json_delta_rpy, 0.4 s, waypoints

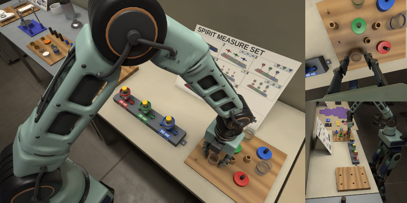R 401 -299 902, 0 -1 -100, -13 -99 1, 55. Base. Camera 72 -305 1587, 48 39 -78, 56 -83 -6

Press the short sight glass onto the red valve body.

{"arm": {"grip": 0.10}}
